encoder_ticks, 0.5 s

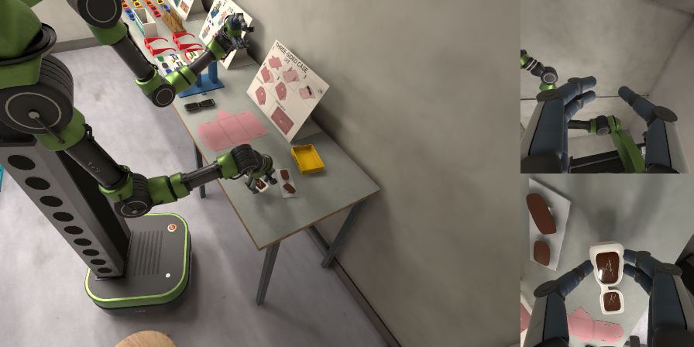R joints -15 8 97 19 -60 158, 573 -45 51, 8 11 -99, -82 -56 -13, 38, tips 0 -27 144, 12 28 147, -12 28 147. L joints 34 15 100 144 -79 121, 519 289 462, 27 -93 24, -3 24 97, 31, tips 0 25 145, 12 -24 146, -12 -24 146. Torso joints 639. Base. Camera 419 -743 949, 13 64 -76, 99 -11 8
1879,2136,3149,2264,1361,3850,38,0,-27,144,12,28,147,-12,28,147,2439,2220,3190,3692,1153,3427,31,0,25,145,12,-24,146,-12,-24,146,639,0,0,2048

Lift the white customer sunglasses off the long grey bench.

1914,2198,3233,2515,1252,3826,23,0,7,128,12,-1,136,-12,-1,136,2439,2220,3190,3691,1153,3427,32,0,25,145,12,-24,146,-12,-24,146,639,0,0,2048
